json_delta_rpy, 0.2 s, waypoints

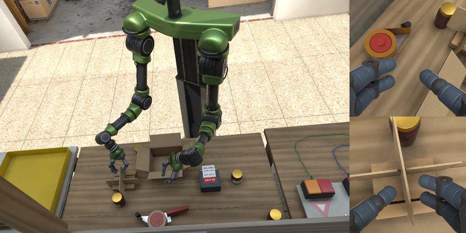R 591 -155 926, 43 17 -89, 50 -86 7, 26, tips 0 -22 146, 12 21 146, -12 22 147. L 531 164 1040, 57 -29 -77, -48 -88 -2, 28, tips 0 23 146, 12 -22 147, -12 -22 147. Base. Camera 955 651 2273, -50 -41 -76, -52 85 -12

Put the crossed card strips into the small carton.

{"right": {"position": {"x": 16.2, "y": -46.2, "z": 74.4}, "rotation": {"roll": 7.1, "pitch": -9.6, "yaw": -10.7}, "grip": 0.20, "thumb": {"thumb_x": 0.0, "thumb_y": -0.7, "thumb_z": -0.5}, "index": {"index_x": 0.0, "index_y": 0.1, "index_z": -0.1}, "middle": {"middle_x": 0.0, "middle_y": 0.1, "middle_z": 0.0}}, "left": {"position": {"x": 25.8, "y": -98.8, "z": -34.1}, "rotation": {"roll": 4.7, "pitch": 3.7, "yaw": -9.5}, "thumb": {"thumb_x": 0.0, "thumb_y": 0.3, "thumb_z": 0.1}, "index": {"index_x": 0.0, "index_y": 0.4, "index_z": -0.3}, "middle": {"middle_x": 0.0, "middle_y": 0.4, "middle_z": -0.3}}, "base": {"forward": 0.3, "left": 0.1, "turn_left": 0.0}}
